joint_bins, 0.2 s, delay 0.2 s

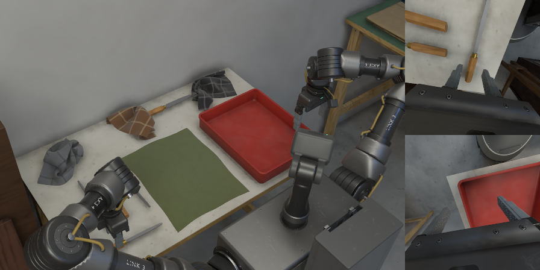R joints 169 51 -138 126 -84 46 147, 348 -396 129, 0 0 -100, 0 100 0, 110. L joints 153 47 -130 133 -71 36 -106, 373 331 62, 0 -1 -100, -100 6 0, 45. Torso joints 456. Base. Camera -378 658 1212, 56 -46 -69, -61 -79 3

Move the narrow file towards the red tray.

128 128 128 128 128 128 128 255 125 129 128 130 129 124 130 111 128 128 128 128
